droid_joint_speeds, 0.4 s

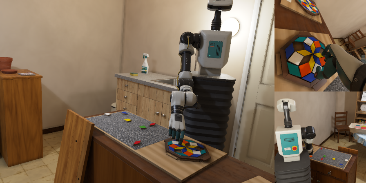R joints 25 -2 69 1 -57 -4, 584 -206 42, 0 0 -100, 100 8 0, 28, tips 16 18 107, 16 76 107, 7 44 69, -10 40 61, -22 40 54. Torso joints 447. Base. Camera 1597 -288 496, -97 -13 -21, -15 99 7

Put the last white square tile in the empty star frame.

[-0.40, 0.20, 0.53, -0.28, -0.16, 0.78, 0.72, 0.000, 0.000, 0.000, 0.000, 0.000, 0.000, 0.000, -0.002, 0.007, 0.000, -0.001, 0.004, 0.001, -0.002, 0.008, 0.000, 0.000, 0.000, 0.000]
